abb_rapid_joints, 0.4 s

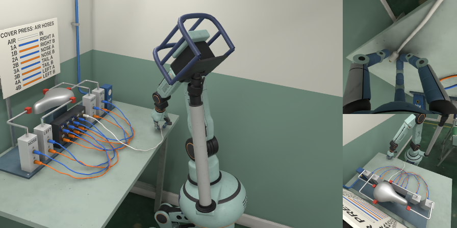R joints 38 -3 133 -11 22 -55, 281 -276 18, 12 -35 -93, 88 47 -6, 18, tips 0 -34 146, 8 4 147, -7 4 147. Torso joints 84. Base. Camera -206 1296 919, 23 -87 -44, -95 -30 10
MoveAbsJ [38.0,-3.2,132.9,-10.9,22.3,-55.3], vmax, fine, tool0;
g_MoveTo 17.7;
Set_thumb [0.0,-33.7,146.5];
Set_index [7.8,4.1,147.0];
Set_middle [-7.1,3.9,146.9];
Set_torso [84.0];
Set_base [0.0,0.0,0.0];

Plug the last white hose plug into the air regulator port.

MoveAbsJ [37.7,-2.2,133.4,-11.9,20.8,-54.1], vmax, fine, tool0;
g_MoveTo 27.1;
Set_thumb [0.0,-33.7,147.4];
Set_index [20.1,13.6,152.8];
Set_middle [-6.6,3.9,146.7];
